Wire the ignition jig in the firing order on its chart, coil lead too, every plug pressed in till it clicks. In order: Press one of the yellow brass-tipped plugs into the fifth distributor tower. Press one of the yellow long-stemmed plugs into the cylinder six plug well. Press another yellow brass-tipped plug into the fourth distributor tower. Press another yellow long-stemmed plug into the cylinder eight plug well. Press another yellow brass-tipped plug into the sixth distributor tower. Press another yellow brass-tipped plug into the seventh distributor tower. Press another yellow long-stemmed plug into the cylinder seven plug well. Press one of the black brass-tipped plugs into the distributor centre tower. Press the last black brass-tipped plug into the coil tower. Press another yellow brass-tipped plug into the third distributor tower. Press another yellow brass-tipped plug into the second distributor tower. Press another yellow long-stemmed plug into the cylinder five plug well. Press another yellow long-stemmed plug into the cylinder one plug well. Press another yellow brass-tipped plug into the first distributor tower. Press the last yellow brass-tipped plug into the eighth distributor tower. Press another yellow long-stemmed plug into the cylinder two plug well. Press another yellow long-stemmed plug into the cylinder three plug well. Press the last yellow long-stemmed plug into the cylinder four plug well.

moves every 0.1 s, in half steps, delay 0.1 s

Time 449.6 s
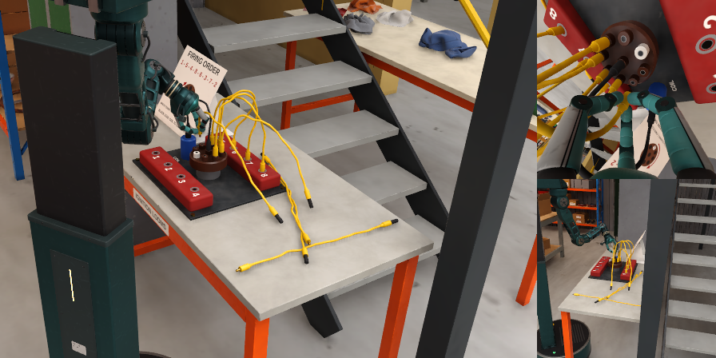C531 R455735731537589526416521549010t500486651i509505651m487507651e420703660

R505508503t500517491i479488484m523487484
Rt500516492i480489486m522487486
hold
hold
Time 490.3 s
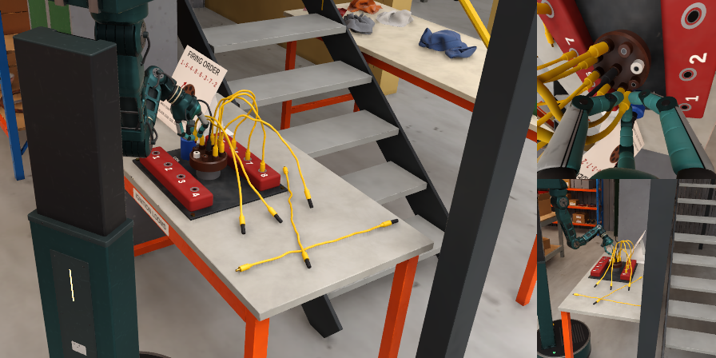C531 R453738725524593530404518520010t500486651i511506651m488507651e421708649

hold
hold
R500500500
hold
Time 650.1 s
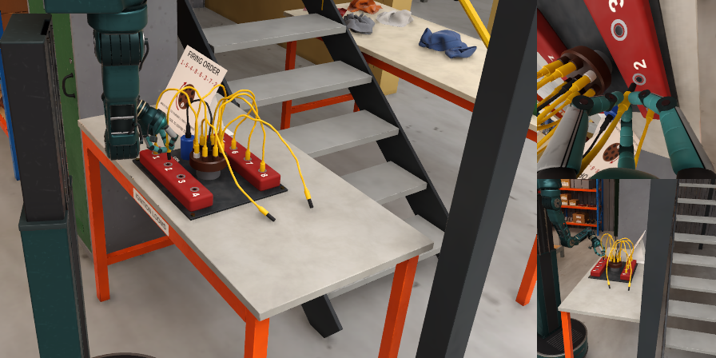C531 R432744714535588532409523535010t500486651i510506651m488507651e414705639

R499514502488508509500i473483478m529480476
R499516502490508509500i473483478m529480476
R501514502493504506500i473483478m529480476
R500514500497502505500i473483479m529480476
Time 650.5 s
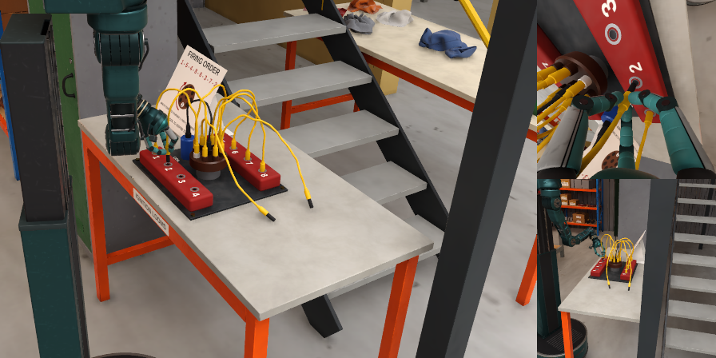C531 R431747714532591525410521538010t500486651i510506651m488507651e414703643

R500512500i473483479m529480476
R500510500i473483478m528480476
R500508500i474483478m528480476
Ri471483476m530482476
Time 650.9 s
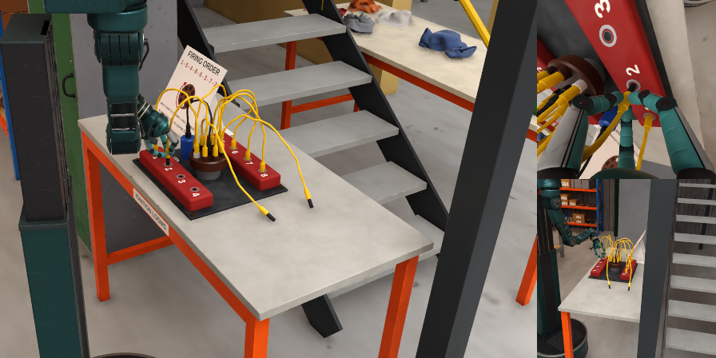C531 R431750714530592524410520538010t500486651i510506651m488507651e414703643

hold
hold
R500502500
R500506500
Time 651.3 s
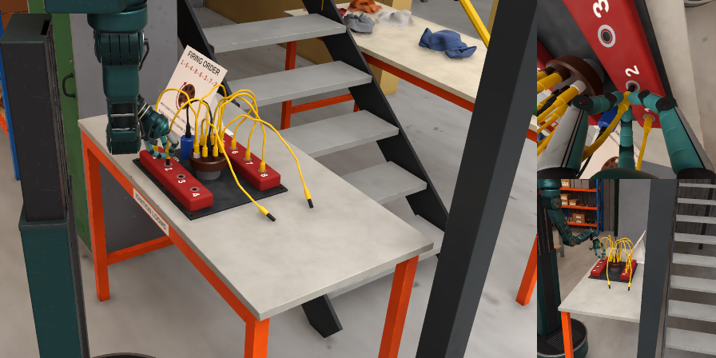C531 R431750714530592524410520538010t500486651i510506651m488507651e414703643

R500512500
R500514500
R499516498
R502520499
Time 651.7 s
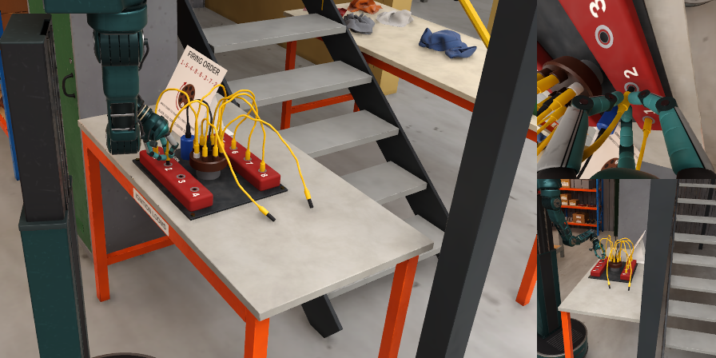C531 R431752714530592524410520538010t500486651i510506651m488507651e414703643

R502520499
R502520499
R502524499
R502528499
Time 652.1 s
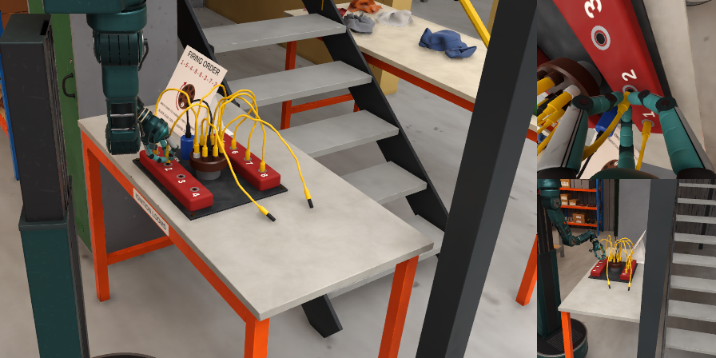C531 R431754714530592524410520539010t500486651i510506651m488507651e414703643

R502526499
R502524499
R502520499
R502520499
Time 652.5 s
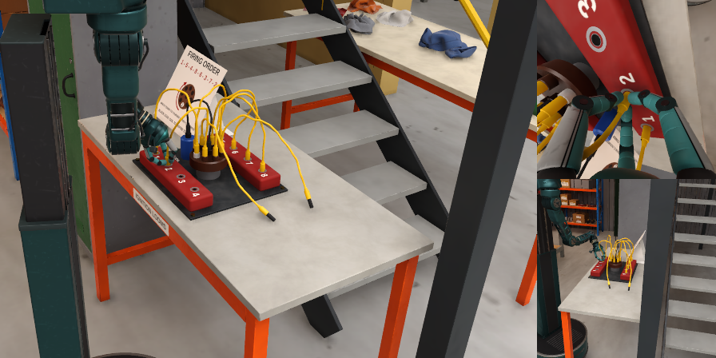C531 R431756714530592524410520539010t500486651i510506651m488507651e414703643

hold
hold
hold
R502514499t500524485
R502508499t500518489i478487483m524486483
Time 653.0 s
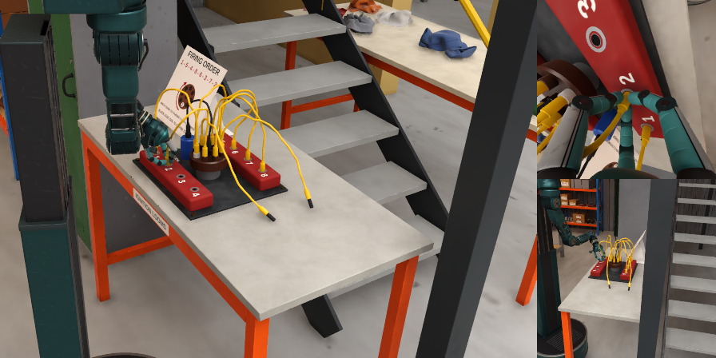C531 R431756714530592525410519539010t500486651i510506651m488507651e414703644

R502504499t500505497i494496495m509495495
R502502499t500494501i507504501m496503501
Rt500492502i509505502m493504502
R499500498t500492502i510506502m493504502
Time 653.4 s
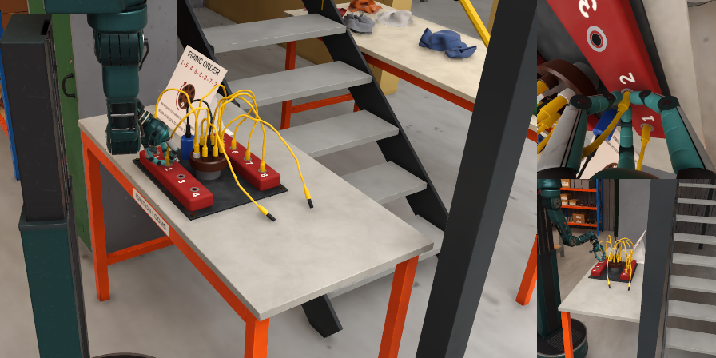C531 R431756714530592524410520538015t500483651i513507651m486508651e414703643

R495488495t500496501i506503501m495503501
R487478491t500498500i505503501
R482466486
R479456483500498500500i501500500
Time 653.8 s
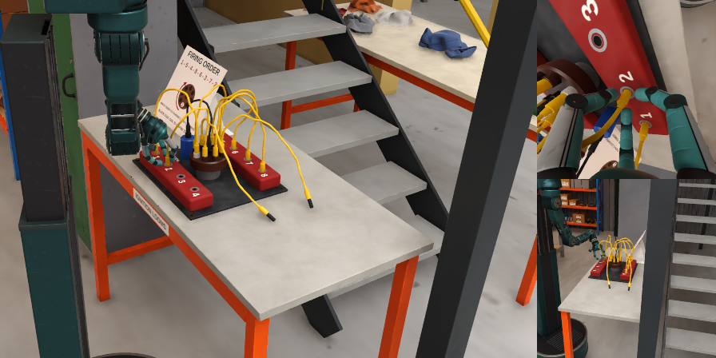C531 R430754713530592524410519538030t500477653i520512652m480512653e414703643

R481450482506490498500
R483448484512482497500i499500500
R486446485514480496500
R486448487514484496500
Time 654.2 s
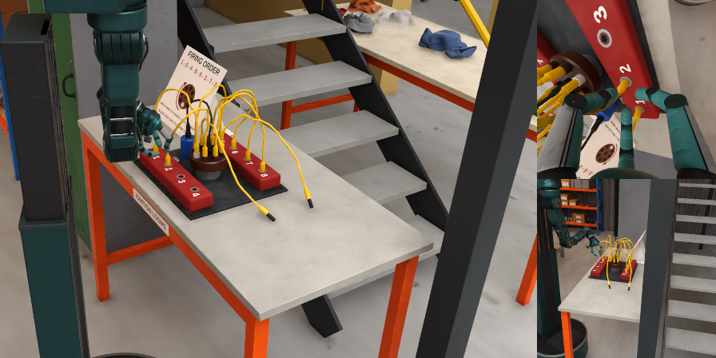C531 R426743710529591531407519531030t500477653i521512652m480512653e413706637

R489460490509488496500
R492472494505492497500
R496484499501496498500
R498492499501498498500
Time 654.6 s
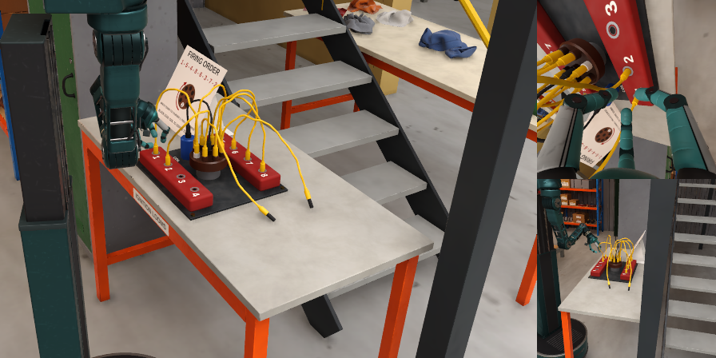C531 R424735708528588539405519525030t500477653i520512653m480512653e414707632

R500498500
hold
hold
hold
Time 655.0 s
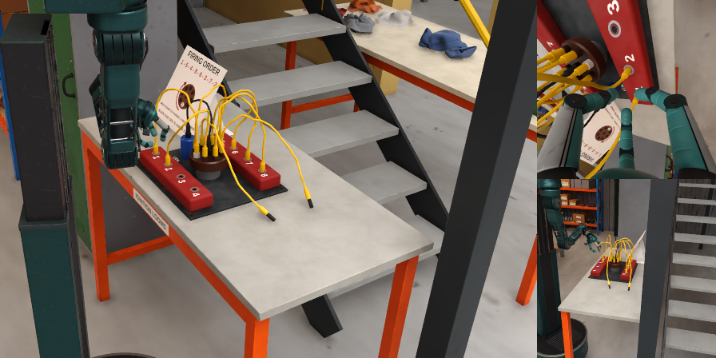C531 R423734708529587539405520524030t500477653i520512653m480512653e414707631

R511478501499496498500
R523454502500494494500
R539430500503492489500
R550418495503490487500
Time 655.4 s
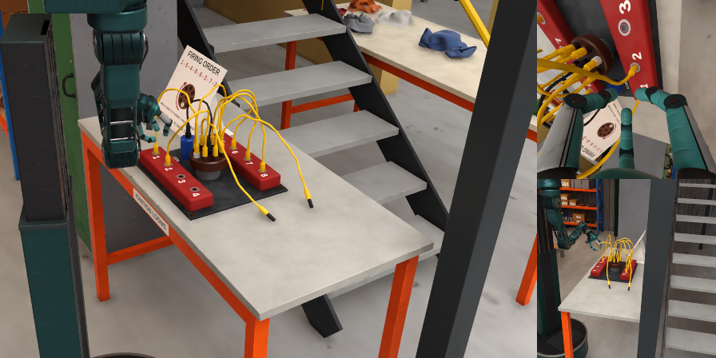C531 R427728708530587540405522522030t500476653i520512653m480512653e414707632

R560412491502490485500
R566414491500492485500
R571418496498494486500
R575422501497494488500
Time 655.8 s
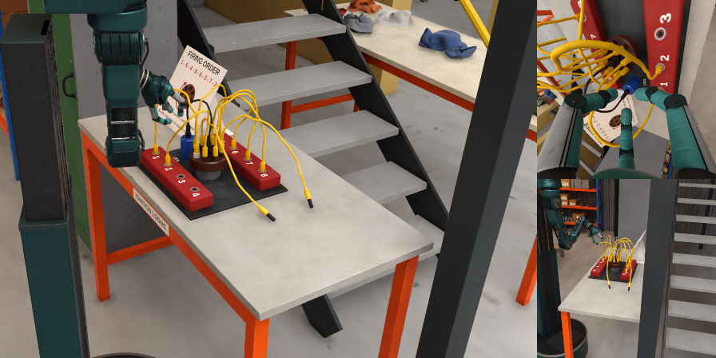C531 R439710707535583543406531516030t500476653i520512653m480512653e416707633

R580430506495494489500
R589440508491494488500
R598456503488494487500
R602474496486492487500
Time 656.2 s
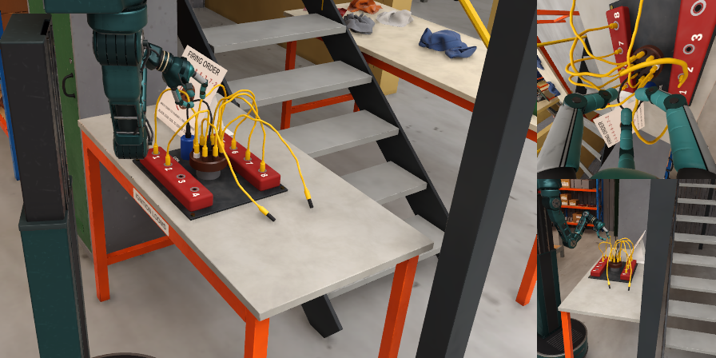C531 R457697708539583540408539509030t500476653i520512653m480512653e420705640

R602500488482492488500
R600522480480492489500
R594542473479494491500
R589554468480492493500
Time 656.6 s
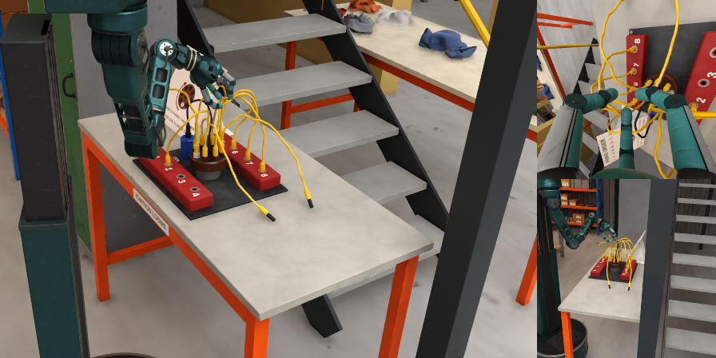C531 R478698705544584532412547499030t500476653i520512653m480512653e428704642

R585562467480492495500
R583566468480492495500
R581568470479492497500
R582568472479492497500
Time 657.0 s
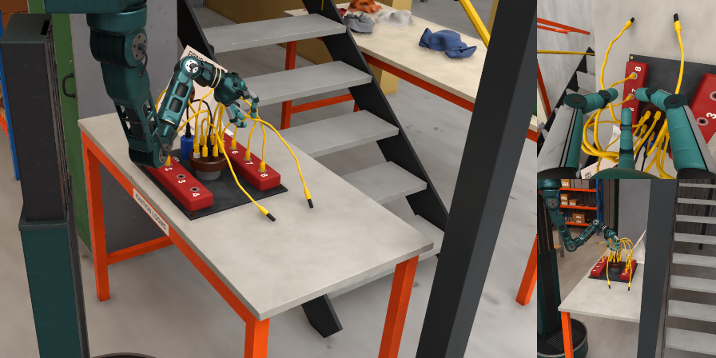C531 R496710698545587521414548487030t500476653i520512653m480512653e433706634

R582568474479490497500
R580568475477490498500
R580568475477490498500
R581570477477488498500
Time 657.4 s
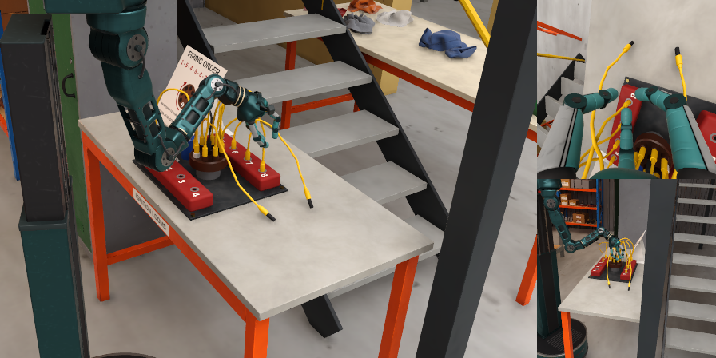C531 R513723693545589510415546473030t500476653i520512653m480512653e437706632

R581572479477488500500
R578572482478486502500
R565568487480486501500
R551560491482488503500
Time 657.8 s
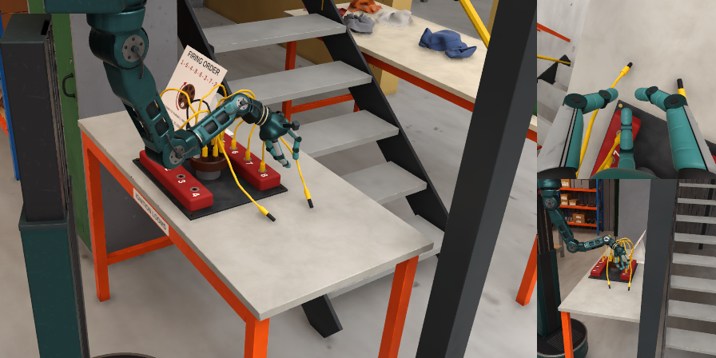C531 R530738688544590499418540458030t500476653i520512653m480512653e444704633

R532546496488490503500
R518532499492492502500
R508518500
R504508501498498501500
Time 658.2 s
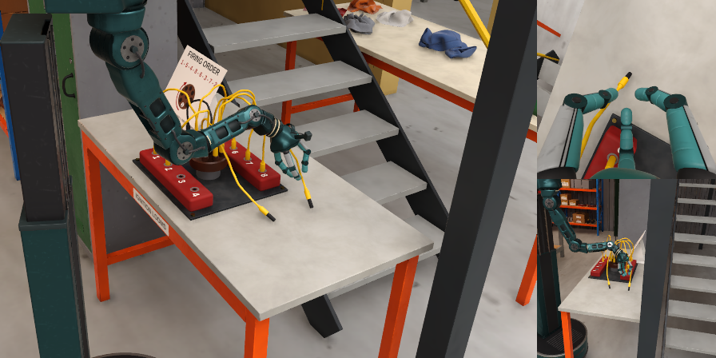C531 R536746687543590494421535450030t500476653i520512653m480512653e450702635

hold
hold
hold
R504512499
R510524497502500499500
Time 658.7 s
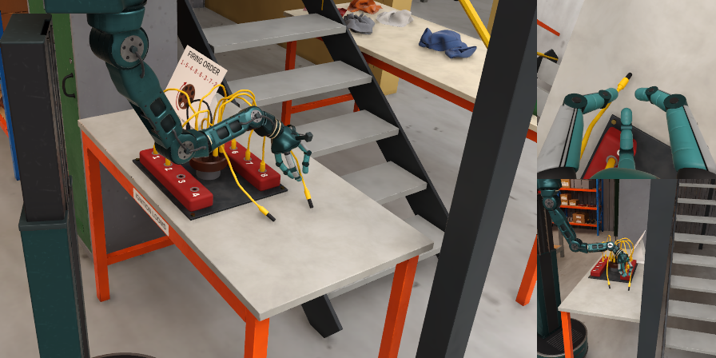C531 R537747687543590494421534449030t500476653i520512653m480512653e450702636

R518536497504500501500
R522542498504500501500
R522544498504500501500
R520542499506500500500
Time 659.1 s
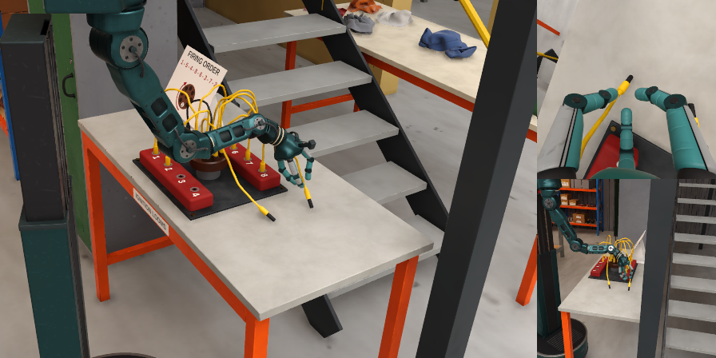C531 R540753687542590496421535450030t500476653i520512653m480512653e453701636

R516534500
R511526503
R508518508
R506516509
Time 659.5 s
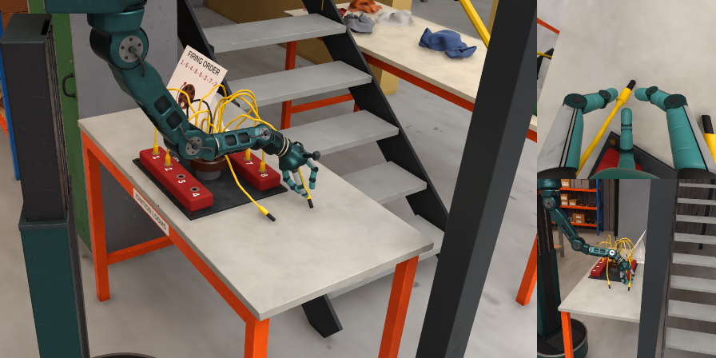C531 R543761687542591498420536451030t500476653i520512653m480512653e456698638

R506512507
R503508505
R502504501
hold
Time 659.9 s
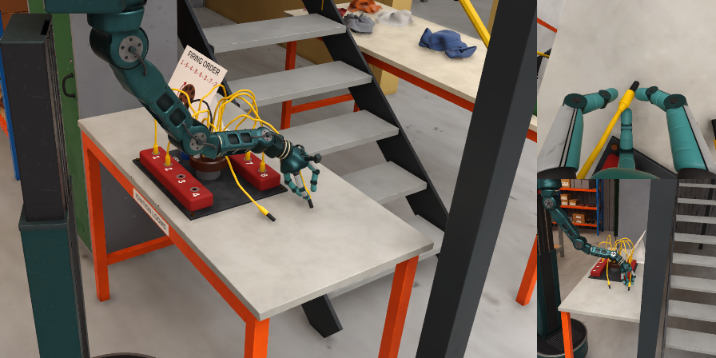C531 R544764688542591498421536451030t500476653i520512653m480512653e459697640

R502500499
R500500500t500503500i497499500m503498500
Rt500505500i496497500m505497500
Rt500505500
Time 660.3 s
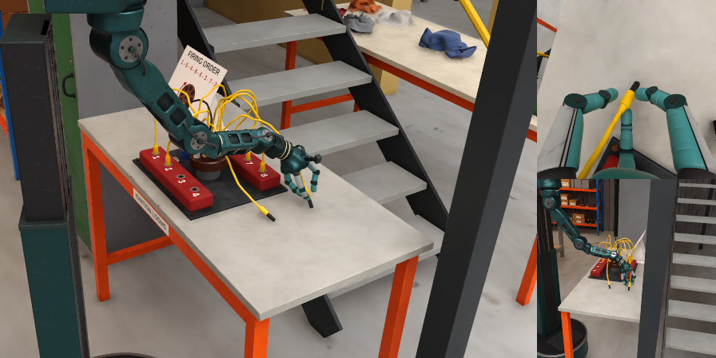C531 R545764688542591498421536451029t500477653i520511653m480511653e459696640

Rt500505500i495497500m505497500
R500500500t500505500i495497500m505497500
Rt500503500i498499500m502499500
Rt500505498i493496497m507496496
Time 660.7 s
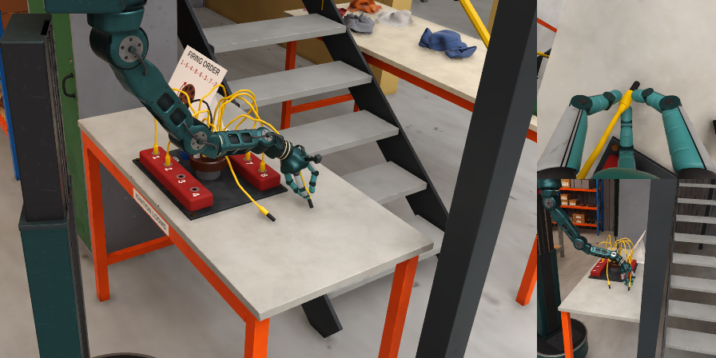C531 R545764688542591498421536451017t500483653i515508653m486508653e459696640

Rt500511494i486492491m515491490
Rt500514492i482489488m519489488
hold
Rt500515492i481489488m519489488
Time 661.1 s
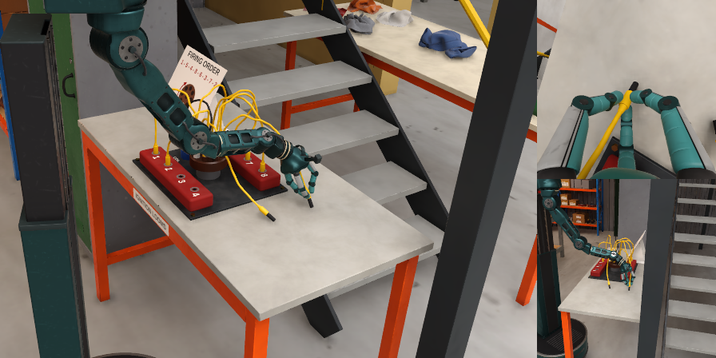C531 R545764688542591498421536451012t500486652i513507652m488507652e459696640

hold
Rt500510495i487492492m513492492
R500498500t500512494i484491490m516491490
R496484499501502498500t500516491i479488486m521488486
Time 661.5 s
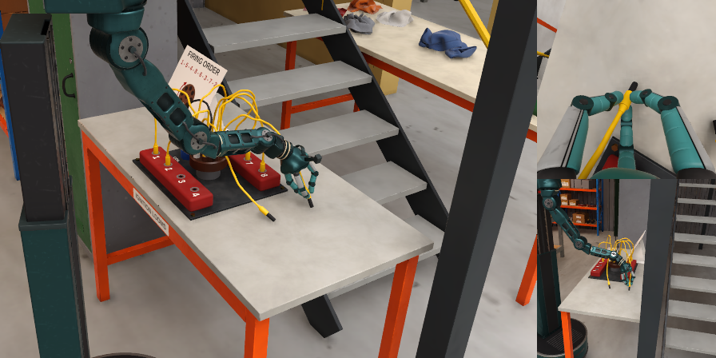C531 R545764688542591498421536451012t500486652i512507652m488507652e459696640

R491470496503506495500t500517490i479488485m522487485
R480454489505508495500
R468444481507510494500
R454440475507512494500t500518490i477487484m523486484
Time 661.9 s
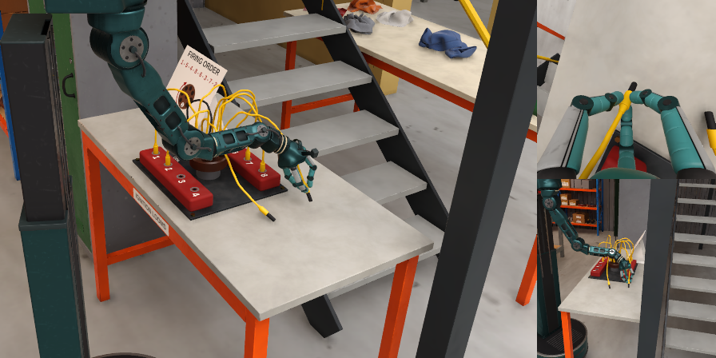C531 R542757687545589499420540455011t500486651i512507651m488507651e455699637

R443440472505512497500t500520488i474485481m526485481
R434442468503510497500t500523486i472484478m529483478
R427444465504510499500t500524485i471483476m530483476
R420448463504510499500
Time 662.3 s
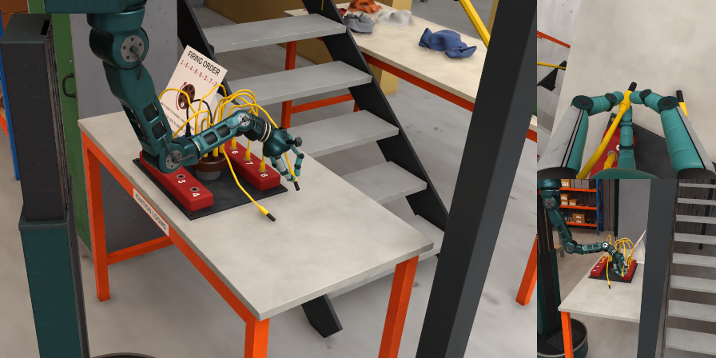C531 R530744681548588499418544463010t500486651i512507651m489507651e443706629

R414452465504510501500
R409462468505508503500
R404470472503508505500
R399484479504506509500
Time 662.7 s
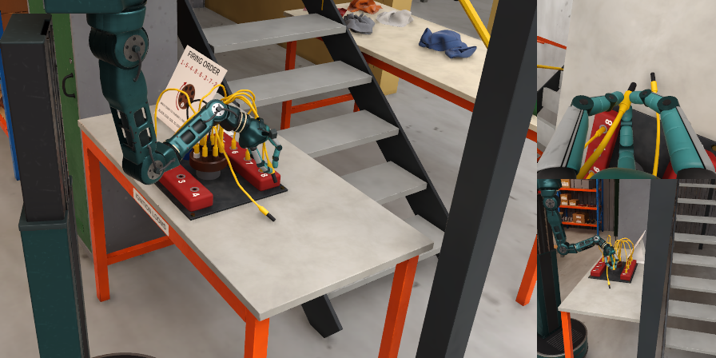C531 R512735674547588500416545470010t500486651i512507651m489507651e432710620

R397496486505504511500
R396506490504502514500
R397512492504502515500
R397518494504500515500
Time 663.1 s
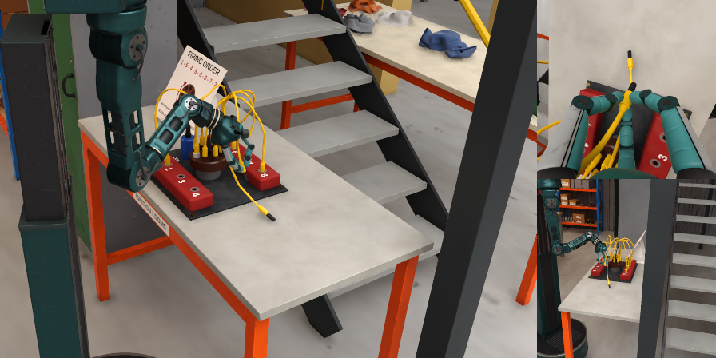C531 R490734671540592502412539474010t500486651i512507651m489507651e424711611

R397520494505500517500
R397520494505500517500
R396520496505500517500
R395516503508500516500
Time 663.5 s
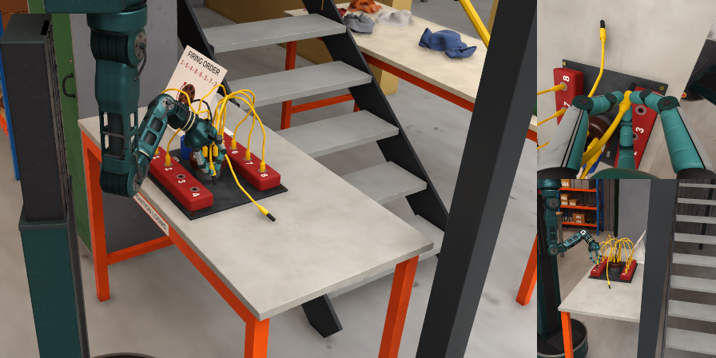C531 R469738670530595506408531475010t500486651i512507651m489507651e421711602

R397510510513502517500
R401506526517504518500
R410504544522506519500
R433508569525510518500
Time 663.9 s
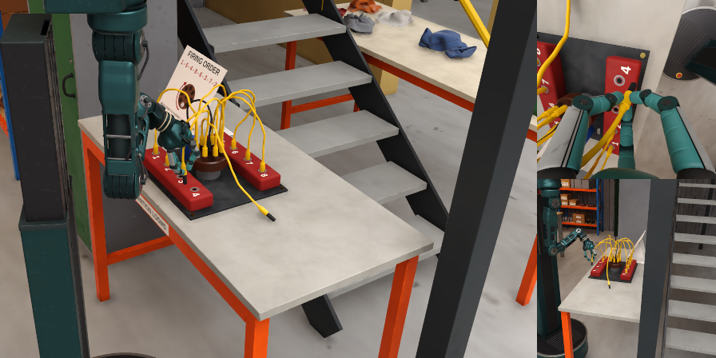C531 R448740673520597515405522479010t500486651i512507651m489507651e423710598

R458514585527512516500
R489518584523510508500
R512518571517506502500t500521487i473484479m526484480
R521516550510504499500t500524485i471483476m529483477
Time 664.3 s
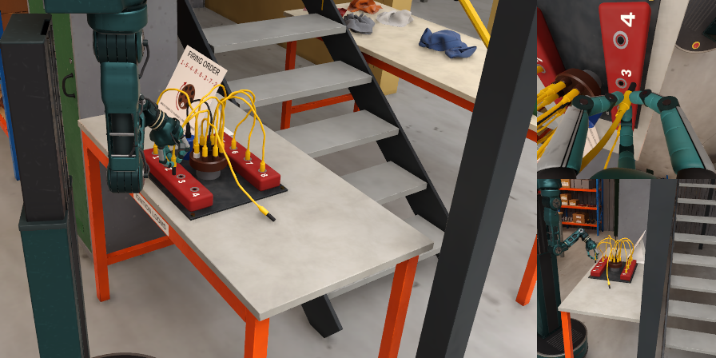C531 R441742689513594530402517490010t500486651i512507651m489507651e423711606

R519512532508502498500i471483476
R513506517i471483476
R506502509t500519490i476486483m523486484
Rt500516491i479487485m521488486
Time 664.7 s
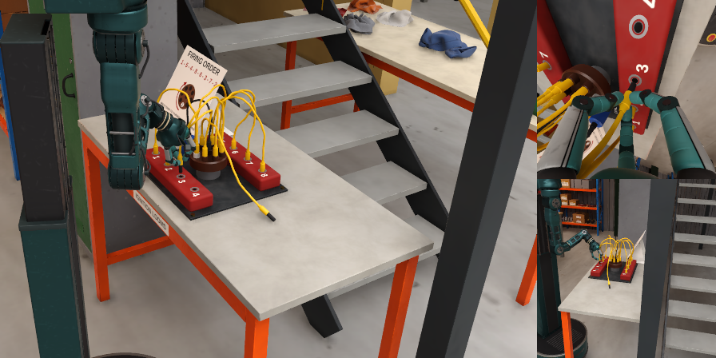C531 R445745696515593534402518492010t500487651i512507651m489507651e423711610

Ri479487485
R500500500i479487485
hold
R500502500
R500508500498498501500
R501514502
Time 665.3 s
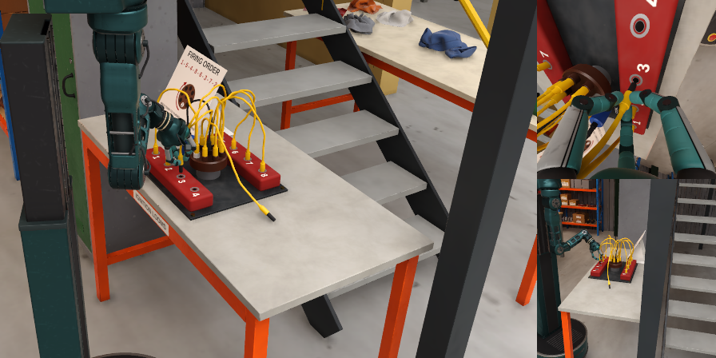C531 R445745696515593534402519492011t500486651i512507651m489507651e423711611

R501516502496500501500
R501514502498500501500
R500512500
R499512498
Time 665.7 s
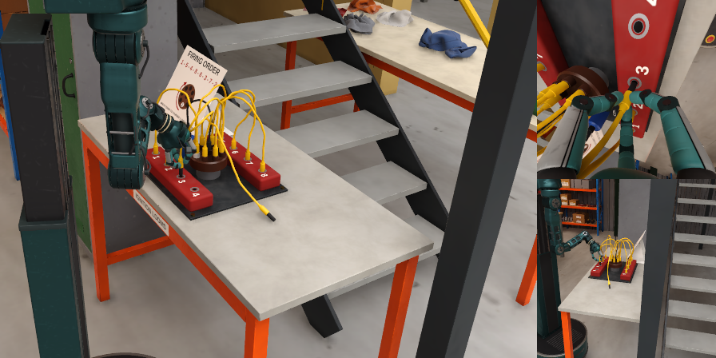C531 R445748696514593533402518491011t500486651i512507651m489507651e423711611

R500510500
R500508500
hold
hold
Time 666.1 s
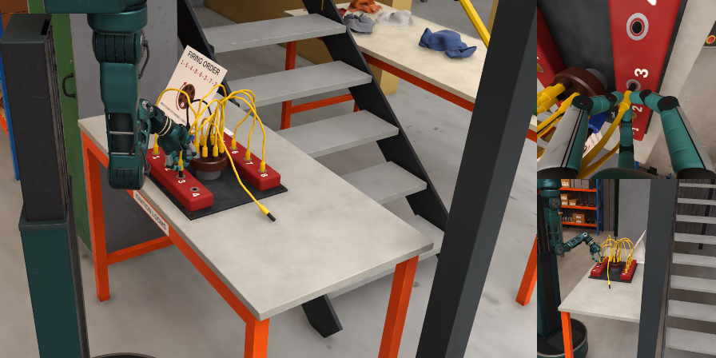C531 R445750696514593533402518490011t500486651i512507651m489507651e423711611

hold
R500502500
R500506500
R500512500i479487485m520487487
R500514500
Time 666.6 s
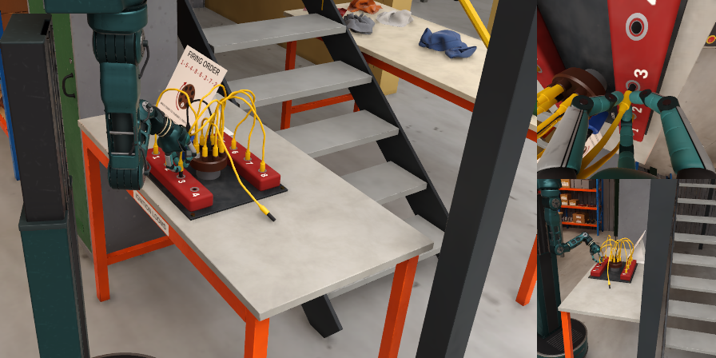C531 R445751696514593533402518490011t500486651i512507651m489507651e423711610

R500516500
R500520500t500519489i476485482m523485483
R500520500t500522487i474483479m526484480
R500520500t500524485i471482476m529482477
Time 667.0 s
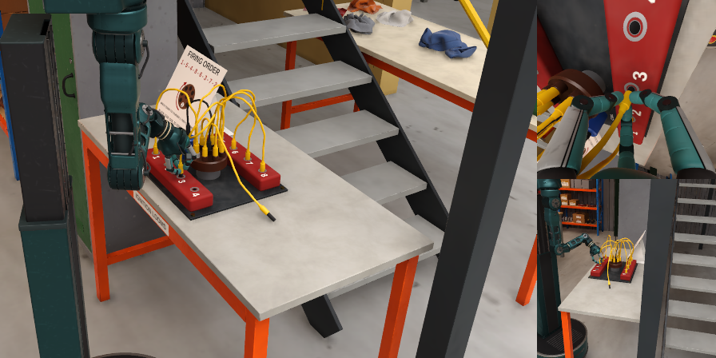C531 R445753696514593533402518491011t500486651i512507651m489507651e423711610

R500524500i471482476m528482477
R500526500i471482476m528482477
R501526502i471482476m528482477
R501524502i471482476m528482478
